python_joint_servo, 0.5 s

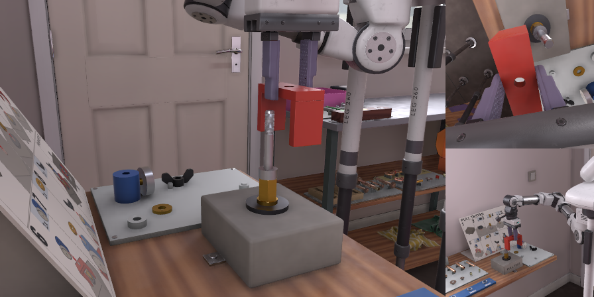R joints 31 105 -73 113 -69 100 3, 611 198 199, -1 -1 -100, 99 -13 -1, 40. Torso joints 559. Camera 934 616 256, -46 -85 -25, -88 47 0
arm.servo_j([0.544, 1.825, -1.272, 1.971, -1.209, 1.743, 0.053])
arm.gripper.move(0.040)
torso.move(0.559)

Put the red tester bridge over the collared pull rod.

arm.servo_j([0.476, 1.829, -1.292, 1.924, -1.227, 1.741, 0.005])
arm.gripper.move(0.030)
